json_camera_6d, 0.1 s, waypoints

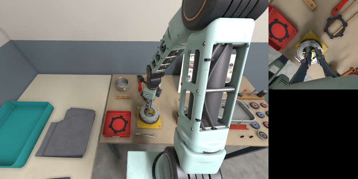R 94 94 740, 0 63 77, 51 -67 55, 16. Base. Camera 752, 0 -63 -77
{"arm": {"position": [0.094, 0.094, 0.740], "rotation": [-0.862, -0.393, 0.321, 0.507, -0.666, 0.547], "gripper": 0.016}, "base": [0.000, 0.000, 0.000]}

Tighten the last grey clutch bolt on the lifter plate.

{"arm": {"position": [0.094, 0.094, 0.740], "rotation": [-0.829, -0.433, 0.354, 0.559, -0.641, 0.526], "gripper": 0.008}, "base": [0.000, -0.001, 0.000]}
